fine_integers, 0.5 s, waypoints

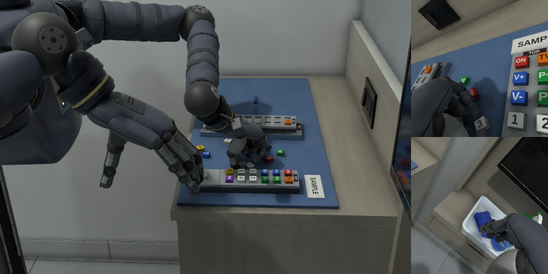R 319 -348 260, 0 0 -100, 100 0 0, 96, tips 15 -12 123, 21 106 124, 4 106 125, -13 107 122, -28 104 102. L 487 90 12, 3 2 -100, -85 -53 -3, 10, tips 18 -29 106, 18 -65 108, 6 -43 74, -10 -40 66, -21 -39 60. Base. Camera 403 -959 643, -1 89 -47, 100 0 -3
31874,-34772,26048,-22211,-22201,6,9600,1495,-1205,12306,2111,10566,12423,395,10633,12532,-1254,10669,12162,-2815,10436,10223,48713,8950,1220,-27220,15105,-251,968,1784,-2934,10616,1782,-6495,10777,576,-4311,7381,-954,-3964,6559,-2147,-3944,5973,0,0,0

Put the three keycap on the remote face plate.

31853,-34734,26046,-22215,-22206,8,9600,1492,-1200,12307,2113,10562,12425,393,10631,12533,-1256,10666,12164,-2816,10434,10224,48787,8887,1228,-27326,14907,-252,136,1782,-3407,10617,1881,-5726,10801,568,-4314,7394,-958,-3991,6499,-2133,-3945,5984,12,0,-6
